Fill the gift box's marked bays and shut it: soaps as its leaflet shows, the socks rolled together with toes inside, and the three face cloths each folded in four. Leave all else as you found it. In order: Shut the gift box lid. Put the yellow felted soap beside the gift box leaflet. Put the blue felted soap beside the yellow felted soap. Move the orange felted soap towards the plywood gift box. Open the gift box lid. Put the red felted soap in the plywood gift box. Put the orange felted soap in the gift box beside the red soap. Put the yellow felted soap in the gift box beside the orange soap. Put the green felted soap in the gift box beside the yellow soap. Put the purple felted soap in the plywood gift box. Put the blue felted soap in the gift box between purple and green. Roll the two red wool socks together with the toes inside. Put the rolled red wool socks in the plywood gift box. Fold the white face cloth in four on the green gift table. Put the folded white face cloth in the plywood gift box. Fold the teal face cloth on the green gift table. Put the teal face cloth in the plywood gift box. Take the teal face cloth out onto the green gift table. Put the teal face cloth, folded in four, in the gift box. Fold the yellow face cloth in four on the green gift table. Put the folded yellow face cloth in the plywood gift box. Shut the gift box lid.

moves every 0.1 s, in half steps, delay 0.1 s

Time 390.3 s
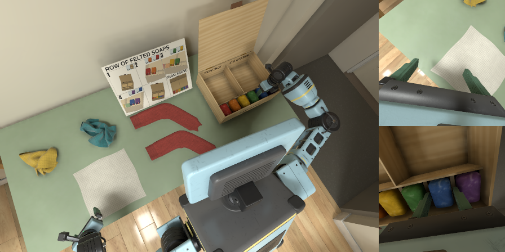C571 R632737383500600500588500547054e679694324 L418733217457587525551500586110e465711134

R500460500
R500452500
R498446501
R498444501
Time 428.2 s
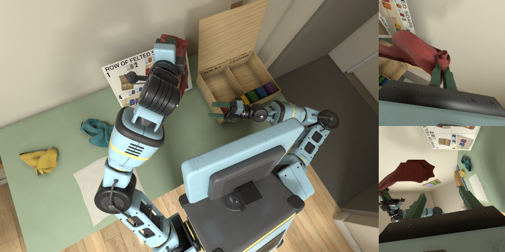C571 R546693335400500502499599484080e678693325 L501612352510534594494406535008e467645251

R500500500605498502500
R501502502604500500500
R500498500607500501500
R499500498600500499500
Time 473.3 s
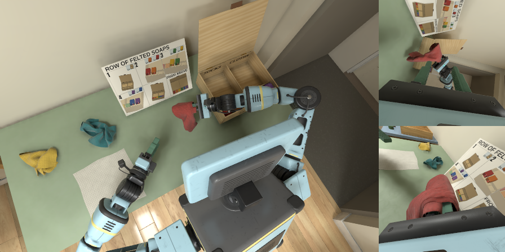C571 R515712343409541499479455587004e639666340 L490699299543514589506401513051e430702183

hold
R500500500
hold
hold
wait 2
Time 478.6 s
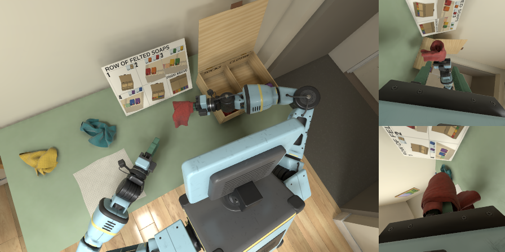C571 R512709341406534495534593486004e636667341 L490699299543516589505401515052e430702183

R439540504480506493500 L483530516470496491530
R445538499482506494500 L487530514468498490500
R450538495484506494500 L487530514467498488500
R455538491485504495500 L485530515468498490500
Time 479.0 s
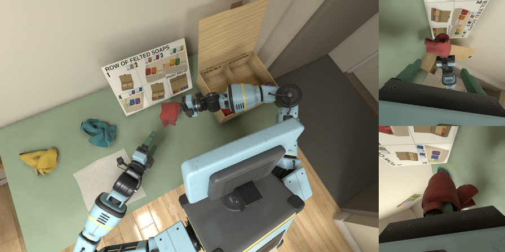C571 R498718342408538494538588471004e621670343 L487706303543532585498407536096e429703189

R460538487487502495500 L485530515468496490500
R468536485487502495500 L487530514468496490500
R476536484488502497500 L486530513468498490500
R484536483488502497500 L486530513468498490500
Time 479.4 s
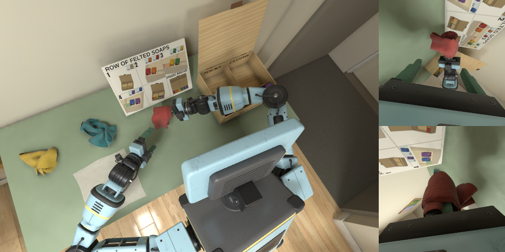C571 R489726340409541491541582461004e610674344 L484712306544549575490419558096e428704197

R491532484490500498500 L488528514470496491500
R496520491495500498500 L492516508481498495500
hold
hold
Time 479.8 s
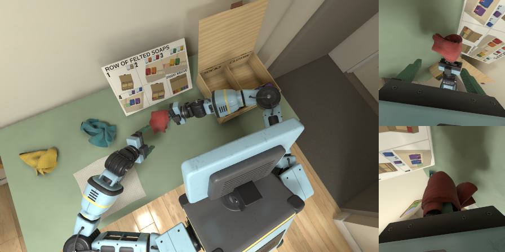C571 R486733337410542489542579455004e607680345 L481718309547561564485434574096e428704204

hold
hold
hold
hold
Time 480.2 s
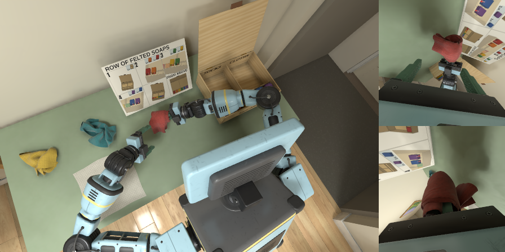C571 R486733337410542489542578455004e606679345 L481718308546561564485434574096e428704204

hold
hold
L500502500
hold
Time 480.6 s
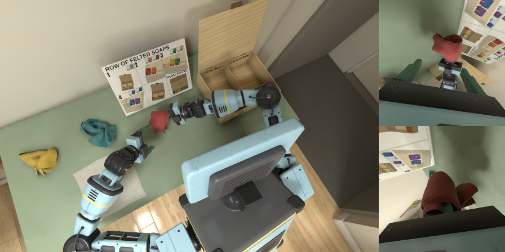C571 R486733337410542489542578455004e606679345 L481718308546561564485434574096e428704204

hold
hold
hold
R501514493497498499500 L494512507487498495500
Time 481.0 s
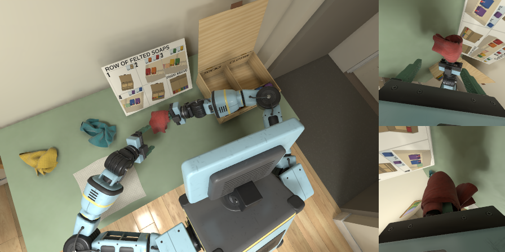C571 R486733337410542489542578455004e606679345 L481718308546561564485434574096e428704204

R504530483493498499500 L489524511472496490500
R502534480492498497500 L488528514468496490500
R504530479495496498500 L488528512468498490500
R505528476497496497500 L487528510468498490500
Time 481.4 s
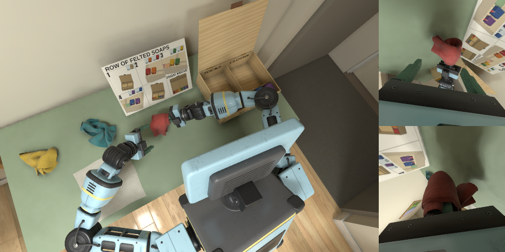C571 R487738334411543486544576452004e606683345 L479722310549569554480448583096e428705210

R506528478497496497500 L486528513468496490500
R506524478497496497500 L486526513468496490500
R507522475497496497500 L488526512468498490500
R506520474497494499500 L488526512468498490500
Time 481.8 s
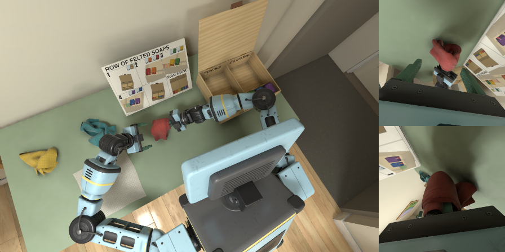C571 R488743330412544483547574452004e605687346 L477728313553576539476470592096e430705220

R507518471497492499500 L488526512470496491500
R508516468497492497500 L490520508475496493500
R507512471497494497500 L493512505482498494500
R506506482 L497506503
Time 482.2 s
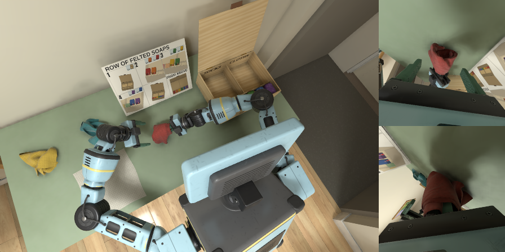C571 R489748324413545477550573453004e605689346 L474733315558579521472494596096e433706229

hold
R500500500
hold
hold
hold
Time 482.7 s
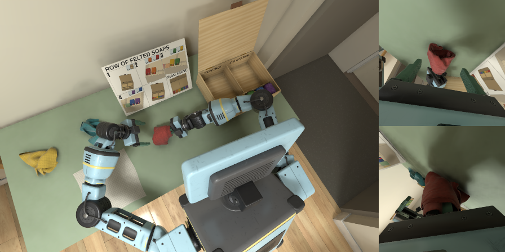C571 R490749320414545475551572453004e605690346 L474735316559579517472500596096e433706231

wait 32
L510514502500500500513
L520528507
L528540510
L533546512
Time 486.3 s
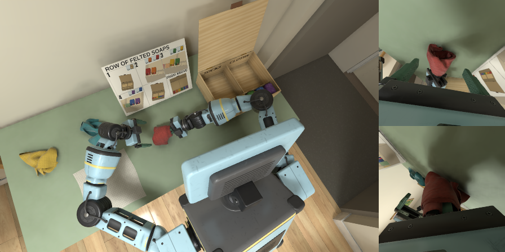C571 R490749320414545475551572453004e605690346 L475737316559579517472500596108e434707232

L537550510
L538550512
L538550512
L535548511
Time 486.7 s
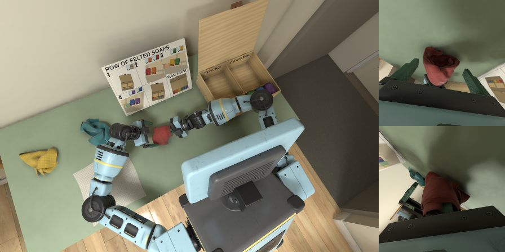C571 R490749320414545475551572453004e605690346 L483747318559579517472500596109e436713234

L527540508
L518526506
L510512502
hold
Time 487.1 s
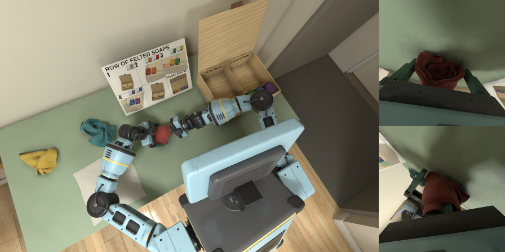C571 R490749320414545475551572453004e605690346 L490756320559579517472500596109e438717237

L500500500
hold
hold
L500500500500500500497
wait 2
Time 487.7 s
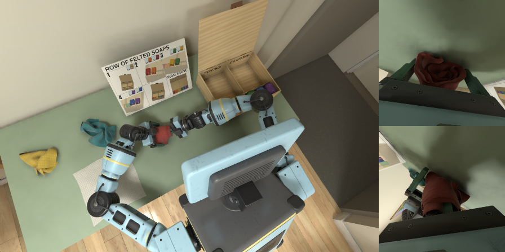C571 R490749320414545475551572453004e605690346 L490757320559579517472500596106e438717237

L500500500500500500497
hold
L500500500500500500497
hold
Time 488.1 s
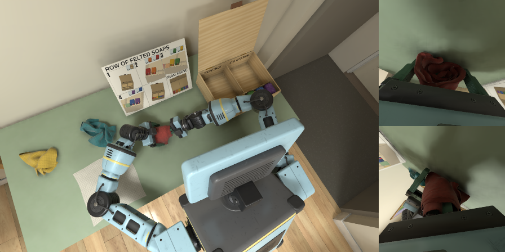C571 R490749320414545475551572453004e605690346 L490757320559579517472500596100e438717237

L500500500500500500497
hold
L500500500500500500497
hold
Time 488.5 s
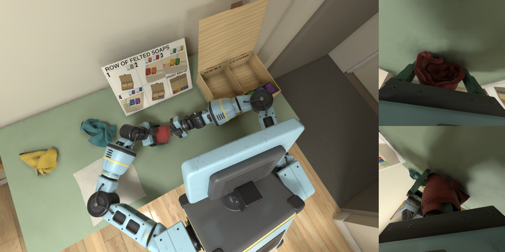C571 R490749320414545475551572453004e605690346 L490757320559579517472500596094e438717237

L500500500500500500497
hold
L500500500500500500497
hold
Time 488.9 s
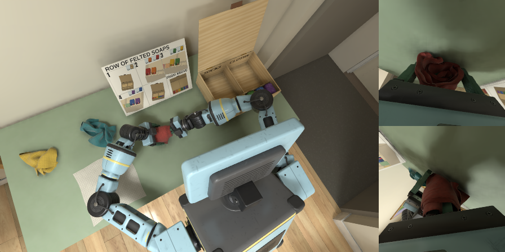C571 R490749320414545475551572453004e605690346 L490757320559579517472500596091e438717237

L500500500500500500497
hold
L500500500500500500497
hold
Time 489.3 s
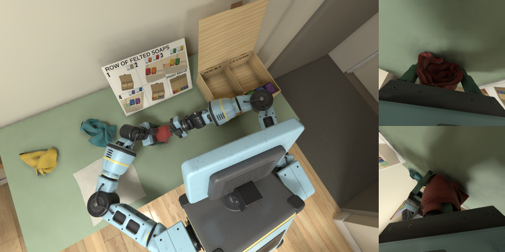C571 R490749320414545475551572453004e605690346 L490757320559579517472500596082e438717237

L500500500500500500497
hold
L500500500500500500497
hold
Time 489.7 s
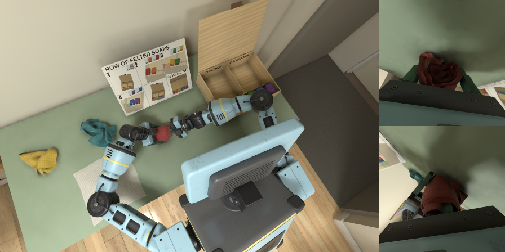C571 R490749320414545475551572453004e605690346 L490757320559579517472500596076e438717237

L500500500500500500497
hold
L500500500500500500497
hold
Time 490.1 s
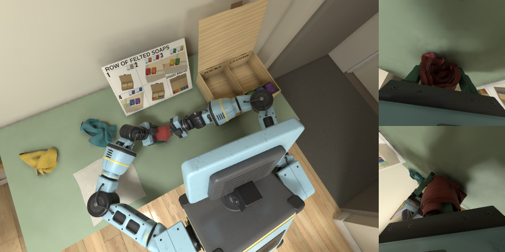C571 R490749320414545475551572453004e605690346 L490757320559579517472500596073e438717237

L500500500500500500497
hold
L500500500500500500497
hold
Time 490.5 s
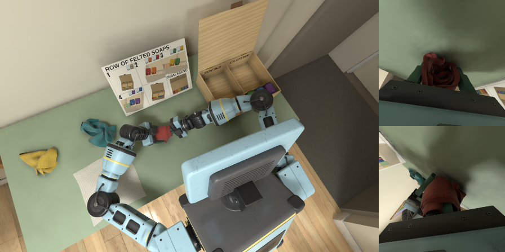C571 R490749320414545475551572453004e605690346 L490757320559579517472500596064e438717237

L500500500500500500497
hold
L500500500500500500497
hold
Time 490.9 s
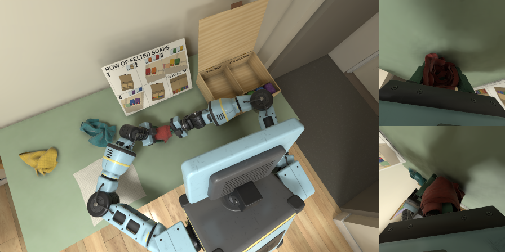C571 R490749320414545475551572453004e605690346 L490757320559579517472500596059e438717237

L500500500500500500497
hold
L500500500500500500497
hold
